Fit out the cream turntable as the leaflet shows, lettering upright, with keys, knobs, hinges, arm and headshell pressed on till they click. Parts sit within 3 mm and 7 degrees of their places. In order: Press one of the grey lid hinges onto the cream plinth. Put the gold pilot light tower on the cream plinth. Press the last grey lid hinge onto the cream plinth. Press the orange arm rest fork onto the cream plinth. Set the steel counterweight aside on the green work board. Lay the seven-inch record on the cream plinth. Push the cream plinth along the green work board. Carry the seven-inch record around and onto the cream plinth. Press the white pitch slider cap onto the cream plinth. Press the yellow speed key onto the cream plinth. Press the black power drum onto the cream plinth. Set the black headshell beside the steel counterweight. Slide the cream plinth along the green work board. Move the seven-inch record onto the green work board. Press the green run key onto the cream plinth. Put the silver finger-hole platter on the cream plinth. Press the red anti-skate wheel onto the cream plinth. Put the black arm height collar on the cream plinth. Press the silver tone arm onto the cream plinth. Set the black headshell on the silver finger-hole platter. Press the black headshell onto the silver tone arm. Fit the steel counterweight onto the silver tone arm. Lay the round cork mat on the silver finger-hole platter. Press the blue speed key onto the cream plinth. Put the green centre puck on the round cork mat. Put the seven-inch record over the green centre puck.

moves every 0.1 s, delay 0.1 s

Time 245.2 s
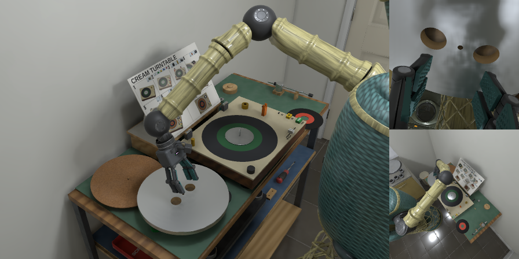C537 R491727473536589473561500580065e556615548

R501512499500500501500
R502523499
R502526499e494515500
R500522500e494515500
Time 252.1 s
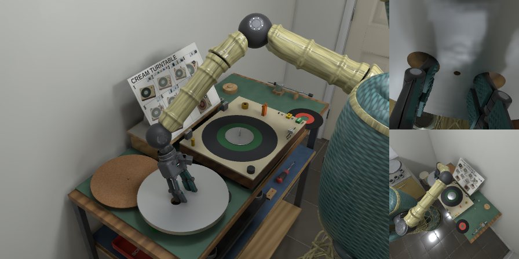C537 R491739473535590475560499580048e553621546

R501501500500499500490
R501501499500499500490
hold
R501500500
R501496500
R501491499
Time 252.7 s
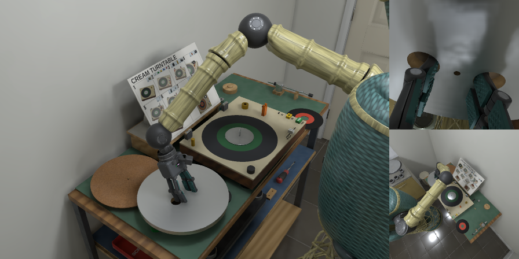C537 R491739473535590475560499580048e553621546

R500483499
R500477500
R500482500
R499486501
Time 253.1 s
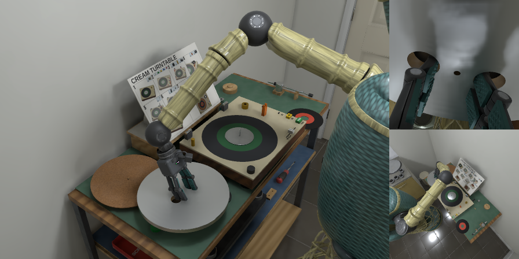C537 R491735473536590475559499581048e554618546

hold
hold
hold
hold
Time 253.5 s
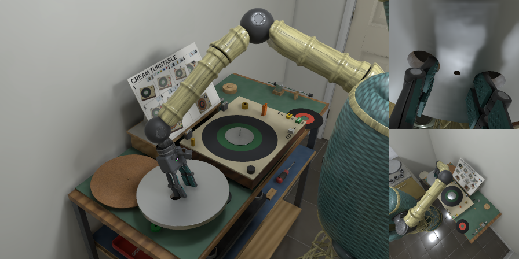C537 R491733473536590475559499581048e555617546

hold
hold
hold
R501495500
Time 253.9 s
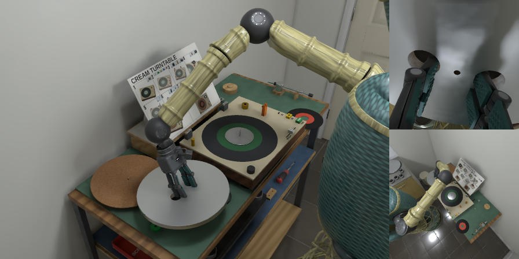C537 R491733473535590475559499581047e555617546

hold
hold
R500489500
R500484500e503496503
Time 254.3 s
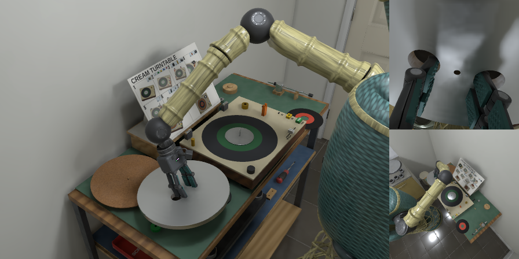C537 R491733473535590475559499581047e555617546

R500478500e504493503
R501475501e506488502
R503470504e510483505
R507470509e513482508
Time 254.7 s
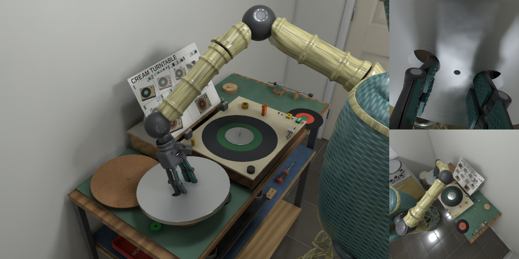C537 R491726473535590475559499581047e557614547

R514477518
R519486527
R522492531
R522492531e521492525
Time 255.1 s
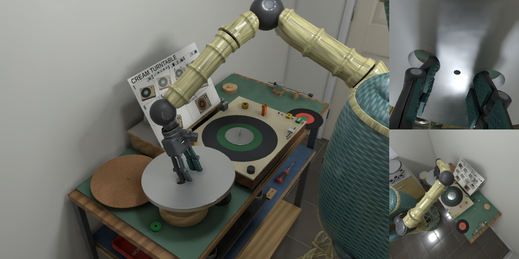C537 R498718482535590475559500581047e566606555

R523492530e522493525
R522492529
R522492530
R522492530
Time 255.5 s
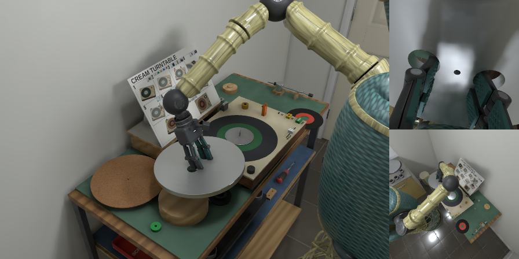C537 R507718493535590475559500581047e573604563

R522492530e525494522
R522492530e525496522
R522492530
R522492530
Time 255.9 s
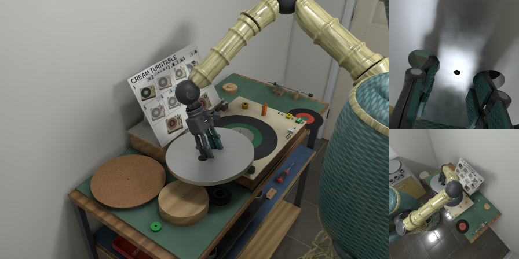C537 R516716506535590475559500581047e584601573

R522491529
R522491529e527496518
R522492530
R522493530
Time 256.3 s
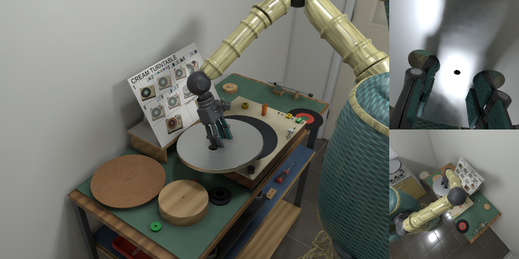C537 R526715519535590475559499581047e596598581

R521492530
R521492529e529499516
R521491529
R522493530
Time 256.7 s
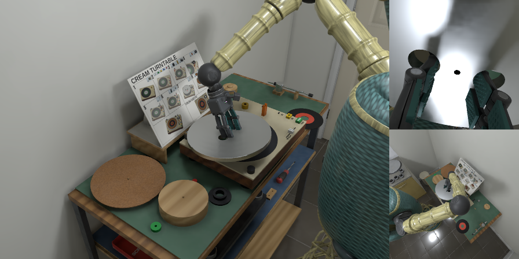C537 R536714532535590475559500581047e609597588

R522492530
R521492528e529501512
R517497522e522504510
R511504516
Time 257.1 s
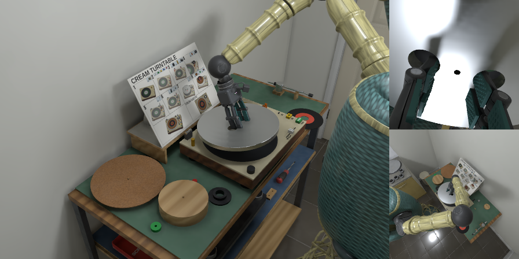C537 R546712545535590475559499581047e622597594

R505509508
R500509502
R499504499
hold
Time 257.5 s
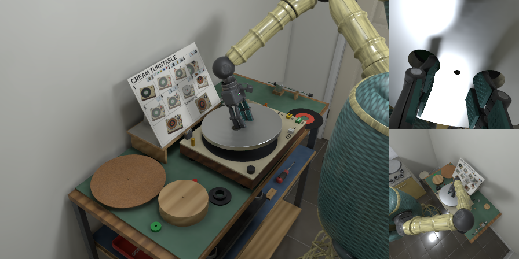C537 R549718549536590475559499581047e624600596

hold
hold
hold
hold
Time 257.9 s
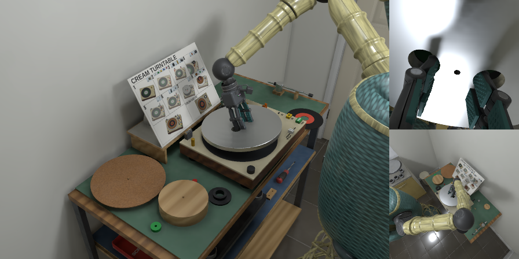C537 R549718549535590475559499581047e624599596

hold
R500494499
hold
R499494499
hold
R499495499
hold
R499496499
R499498499501500500500
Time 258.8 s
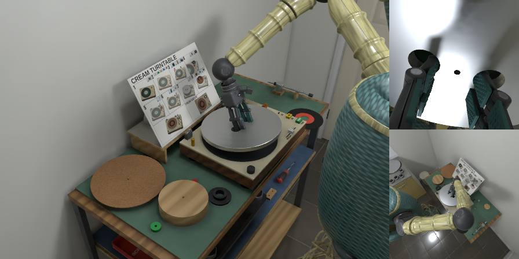C537 R549718549535590475559499581047e624599596

R499499499502500500500
R499499499
R499500499
R500502499
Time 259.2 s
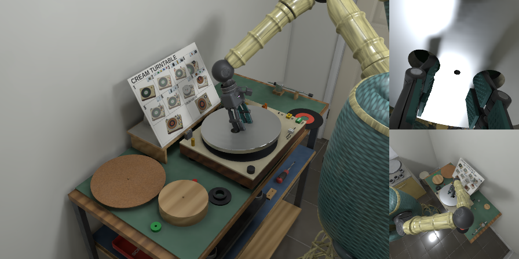C537 R549720549536590476559498581047e622599595

R500502500
hold
hold
R501498500
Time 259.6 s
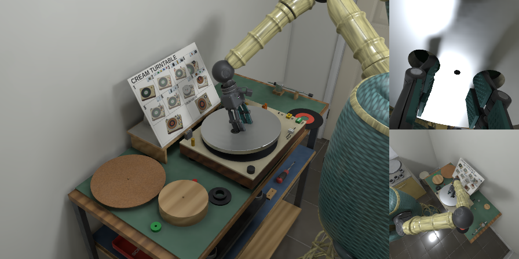C537 R549720549535591477559498581047e622599595

R501494500
R502489500e505500502
R502486499e506498501
R501488499e505497500
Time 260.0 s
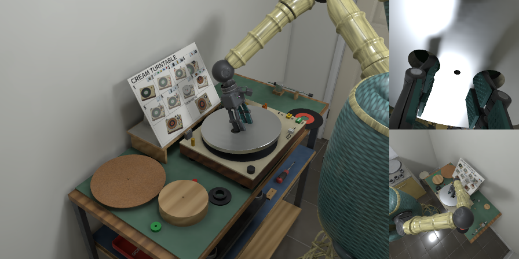C537 R549719549536590476559498581047e623599596

Re502498499
R499494499
hold
hold
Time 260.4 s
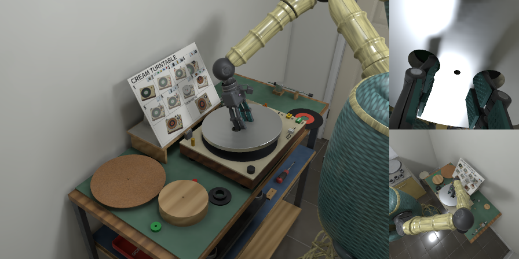C537 R549718549536590476559498581047e624599596

R498497499
R497500499501500500500
R497501499
R498500500
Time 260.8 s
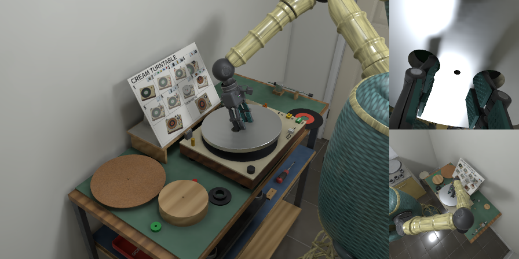C537 R549719549536590477559497581047e622599595

R500500500
R500501500501500501500
R500501499
hold
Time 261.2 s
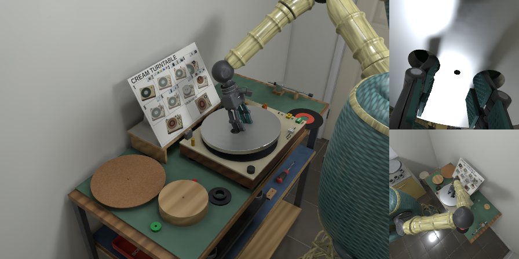C537 R549720549535591477559497581047e622599595

hold
R500500500
R500499499
R500497499
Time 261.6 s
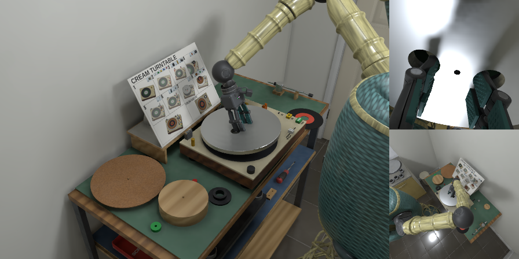C537 R549720549535591478559497581047e622599595

hold
R500496499500499500500
hold
R500495499
